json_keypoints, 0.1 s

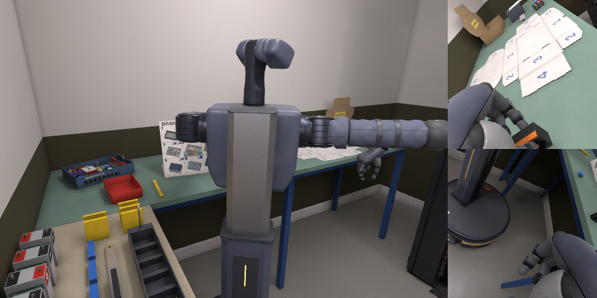R 286 -508 90, 3 -12 -99, -15 98 -12, 18, tips 15 24 124, 15 70 125, 7 44 73, -10 40 66, -21 39 60. L 699 -130 83, 13 -14 -98, -68 70 -19, 6, tips 15 -32 124, 15 -62 125, 7 -44 68, -10 -40 60, -21 -40 54. Base. Camera -823 -13 547, 94 12 -31, 13 -99 1
{"right": {"points": [282.9, -493.1, 208.9, 289.0, -526.5, 92.2, 283.2, -489.1, 87.4], "thumb": [15.5, 23.7, 124.1], "index": [14.9, 70.0, 125.3], "middle": [6.6, 43.7, 73.5], "ring": [-9.7, 39.9, 66.2], "little": [-21.0, 39.4, 59.9]}, "left": {"points": [682.8, -113.3, 200.7, 689.7, -120.3, 80.3, 707.7, -138.8, 85.3], "thumb": [15.2, -31.8, 124.4], "index": [15.3, -62.2, 125.0], "middle": [6.8, -43.9, 68.0], "ring": [-9.5, -40.0, 59.8], "little": [-21.1, -39.7, 54.5]}, "base": [0.0, 0.0, 0.000]}

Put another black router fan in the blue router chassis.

{"right": {"points": [283.1, -493.1, 209.1, 289.2, -526.6, 92.4, 283.4, -489.0, 87.6], "thumb": [15.6, 24.5, 124.1], "index": [15.2, 69.1, 125.3], "middle": [6.6, 44.0, 72.9], "ring": [-9.7, 39.9, 66.1], "little": [-21.7, 39.5, 59.4]}, "left": {"points": [684.0, -113.2, 204.8, 692.8, -122.4, 85.1, 706.5, -136.5, 88.8], "thumb": [16.2, -42.4, 121.3], "index": [16.8, -52.4, 122.2], "middle": [6.8, -43.9, 65.8], "ring": [-9.5, -40.0, 57.7], "little": [-20.9, -40.1, 52.7]}}
